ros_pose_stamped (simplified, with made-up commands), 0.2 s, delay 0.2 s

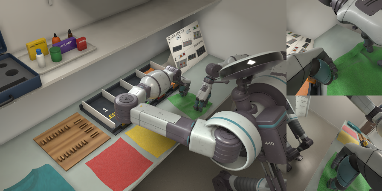R 442 -210 20, 0 0 -100, -4 100 0, 36, tips 21 13 154, 30 70 154, 6 69 154. L 607 -239 21, 0 -2 -100, -4 100 -2, 0, tips 22 -53 151, 30 -70 156, 5 -68 154. Base. Camera -143 965 1131, 53 -57 -63, -72 -69 2
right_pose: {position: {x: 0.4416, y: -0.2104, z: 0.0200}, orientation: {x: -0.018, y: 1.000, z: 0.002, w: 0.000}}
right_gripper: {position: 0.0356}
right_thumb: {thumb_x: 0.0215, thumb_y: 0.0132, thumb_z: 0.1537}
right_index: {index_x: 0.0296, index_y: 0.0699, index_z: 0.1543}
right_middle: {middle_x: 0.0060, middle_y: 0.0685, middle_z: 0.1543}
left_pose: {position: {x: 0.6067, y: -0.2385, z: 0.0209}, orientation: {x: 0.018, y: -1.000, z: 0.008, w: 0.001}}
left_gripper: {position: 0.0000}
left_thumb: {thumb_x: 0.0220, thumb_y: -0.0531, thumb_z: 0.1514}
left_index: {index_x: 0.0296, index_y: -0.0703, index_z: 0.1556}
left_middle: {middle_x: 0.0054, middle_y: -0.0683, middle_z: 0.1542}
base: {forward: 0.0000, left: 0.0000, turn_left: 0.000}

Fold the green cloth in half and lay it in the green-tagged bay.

right_pose: {position: {x: 0.4423, y: -0.2098, z: 0.0173}, orientation: {x: -0.018, y: 1.000, z: 0.008, w: 0.000}}
right_gripper: {position: 0.0066}
right_thumb: {thumb_x: 0.0202, thumb_y: 0.0400, thumb_z: 0.1521}
right_index: {index_x: 0.0301, index_y: 0.0638, index_z: 0.1533}
right_middle: {middle_x: 0.0054, middle_y: 0.0685, middle_z: 0.1543}
left_pose: {position: {x: 0.6070, y: -0.2393, z: 0.0178}, orientation: {x: 0.019, y: -1.000, z: 0.008, w: 0.001}}
left_thumb: {thumb_x: 0.0268, thumb_y: -0.0593, thumb_z: 0.1495}
left_index: {index_x: 0.0307, index_y: -0.0663, index_z: 0.1532}
left_middle: {middle_x: 0.0054, middle_y: -0.0680, middle_z: 0.1541}
base: {forward: -0.0001, left: 0.0000, turn_left: 0.000}
